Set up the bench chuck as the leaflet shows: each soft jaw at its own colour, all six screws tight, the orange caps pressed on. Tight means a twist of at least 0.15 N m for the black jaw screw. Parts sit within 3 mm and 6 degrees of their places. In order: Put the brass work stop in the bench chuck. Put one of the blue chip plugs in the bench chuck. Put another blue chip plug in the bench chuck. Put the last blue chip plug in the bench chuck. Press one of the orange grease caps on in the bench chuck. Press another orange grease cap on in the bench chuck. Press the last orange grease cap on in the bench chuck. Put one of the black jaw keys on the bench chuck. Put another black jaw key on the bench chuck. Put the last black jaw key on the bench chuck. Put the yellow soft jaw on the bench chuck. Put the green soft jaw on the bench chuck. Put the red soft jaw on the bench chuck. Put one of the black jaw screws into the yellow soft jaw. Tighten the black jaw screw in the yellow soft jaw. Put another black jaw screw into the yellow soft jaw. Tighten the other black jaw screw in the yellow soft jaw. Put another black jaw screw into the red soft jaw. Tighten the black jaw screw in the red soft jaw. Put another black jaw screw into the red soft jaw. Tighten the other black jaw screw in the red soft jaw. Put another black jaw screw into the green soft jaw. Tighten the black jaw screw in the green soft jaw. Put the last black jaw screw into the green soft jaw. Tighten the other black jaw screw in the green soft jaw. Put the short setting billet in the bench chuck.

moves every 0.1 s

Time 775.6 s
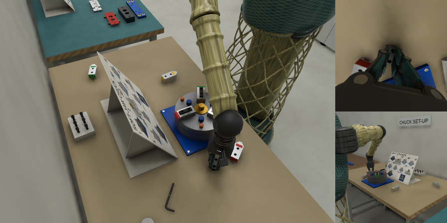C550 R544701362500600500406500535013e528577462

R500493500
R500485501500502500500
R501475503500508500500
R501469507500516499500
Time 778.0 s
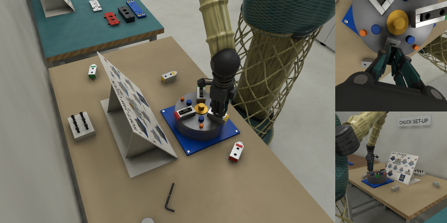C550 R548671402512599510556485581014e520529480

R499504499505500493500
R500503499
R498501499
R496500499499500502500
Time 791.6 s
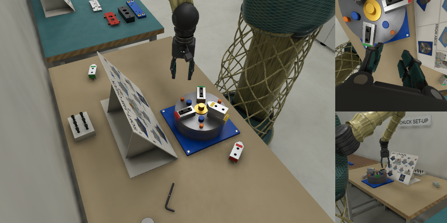C550 R512658440500600500402500520050e489519523

R455512545501543500500e494488529
R454513544501543500500e495489526
R453513541500544500500
R451513540500544501500
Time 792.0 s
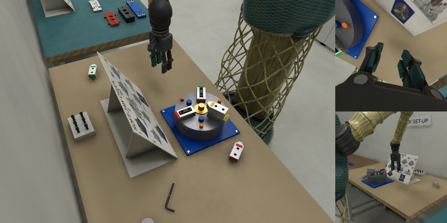C550 R491664460501600500436501577050e485515537

R450513538501543501500
R448513535501543500500
R445513530501543500500e493504515
R443513527501543500500e494506509
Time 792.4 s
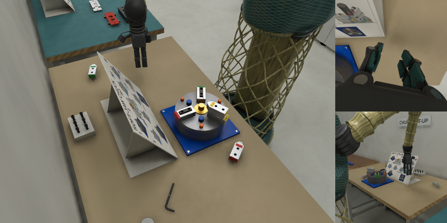C550 R467670475501600500498500600050e482516546

R441513522501543501500
R440512516500544501500
R439512509500543501500
R437512504501543501500
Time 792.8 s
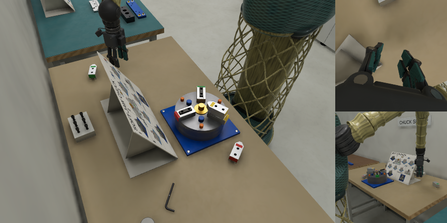C550 R440676482501600500561500579050e478523548

R436513500501543501500e487531494
R437514497500543501500e483538502
R444514498500540501500e483540502
R453514498500535501500e486537501
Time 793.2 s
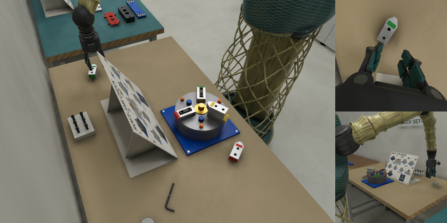C550 R414682482501600500596499528050e471538548

R468513498500526501500e492527498
R483511497500516501500
R494505497500507501500
R500501498499502501500
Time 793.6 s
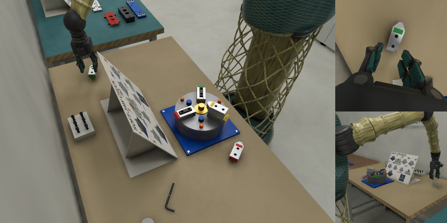C550 R407686482501600500600499506050e468547546

hold
hold
hold
hold
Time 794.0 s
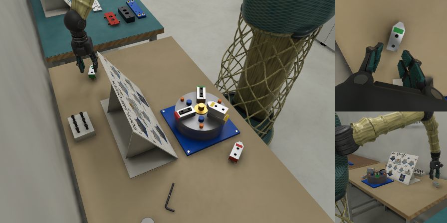C550 R407686481500600499600500506050e468547546

R501499499
R501499499
R501499499
hold
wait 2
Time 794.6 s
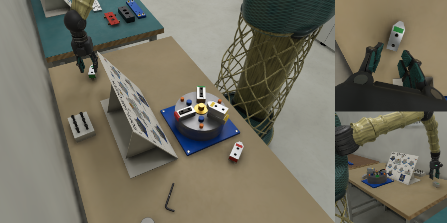C550 R407686481500600499600500506050e468547546

R501501505
R500504512
R500508519501501500500
R500512522
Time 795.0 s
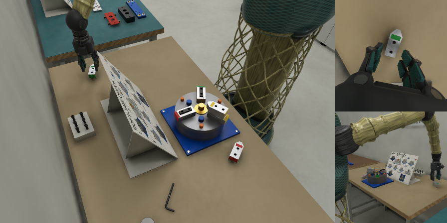C550 R407689487500600500600500506050e468547549

R500518518500501500500
R500522511
R500520504
R500514501
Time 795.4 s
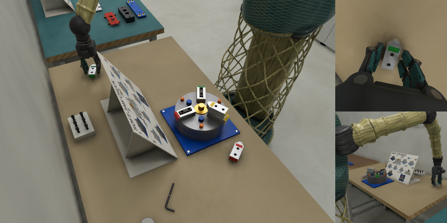C550 R407697491500600500600500505050e466552551

R501507500
hold
hold
hold
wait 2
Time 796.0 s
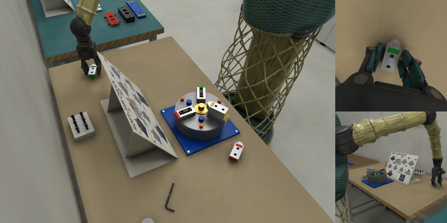C550 R407698492500600500600500505050e466554550

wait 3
R500500500500501500460
R500500500500501500460
R501499500500500500460
R501499500500500500490
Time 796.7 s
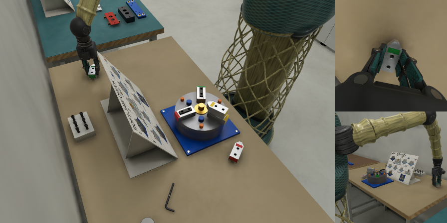C550 R407699492500600500600500504033e466554550

R500499500500500500490
R500499500500500500490
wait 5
R502492500
R506484499500498500500
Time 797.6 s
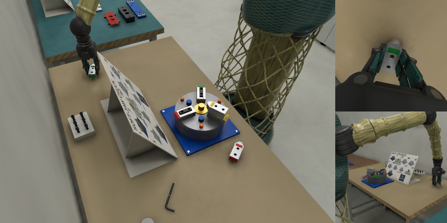C550 R407698492500600500600500504033e466553551

R520479496500493501500
R537478494500486500500
R551479491501477500500
R558480490501470500500
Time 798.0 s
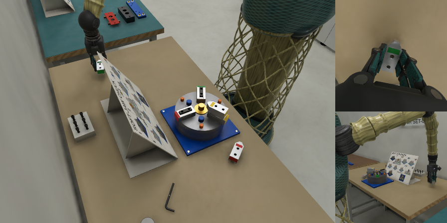C550 R421689489499600500597501526033e469540552

R561482488501465500500
R561483486500463499500
R561484483500463499500e510479496
R560484479500462499500e511481490
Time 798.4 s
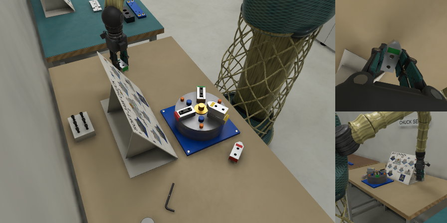C550 R448682483499600500569501572033e474528551

R558484476501462499500
R556483473501462500500
R555483471500462500500
R555483469500463499500
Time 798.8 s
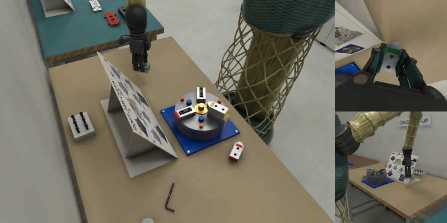C550 R472675471499600500518500598033e480521544

R554484468500463499500
R552485466500463499500
R552485466500463500500
R552484465500463500500
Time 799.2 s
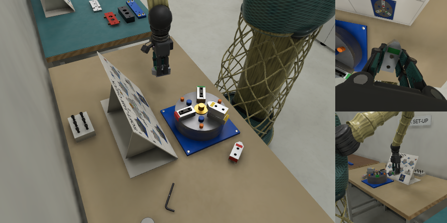C550 R496668456499600500461499592033e484520534

R551484465500463499500
R551485465500463499500e511503473
R551487464500463500500
R550490464499463500500
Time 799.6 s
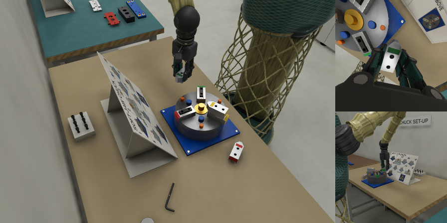C550 R518662440499600501417499556033e489521521

R545498468499466499500
R537507475500470499500
R523512484500478500500
R511513493499486500500
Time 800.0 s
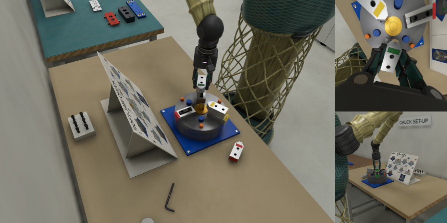C550 R534664429499600501401499514033e493527509

R503508498499494500500
hold
R499499500500500500500
R500499500
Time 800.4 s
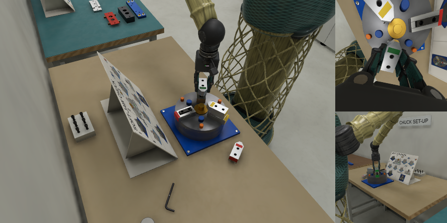C550 R535666428499600500400499509033e492529508

R500500500500500499500
R497501500500500493500
R494503501499500488500
R493504501499500485500
